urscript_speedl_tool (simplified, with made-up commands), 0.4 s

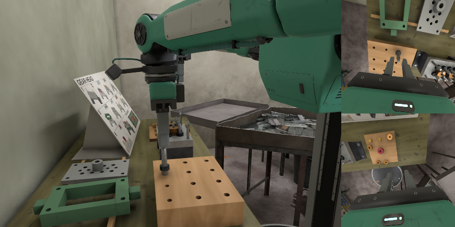R 35 93 963, -1 100 -1, -17 1 99, 36. L -21 168 462, 0 100 0, -11 0 99, 23. Camera 1141, -1 24 97, 100 4 0

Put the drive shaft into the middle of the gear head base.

right: speedl(in_tool([0.000, 0.000, 0.000, 0.00, 0.00, 0.00]), a=5)
right: rq_move(172)
left: speedl(in_tool([0.002, -0.002, 0.073, 0.00, 0.00, 0.00]), a=5)
left: rq_move(201)
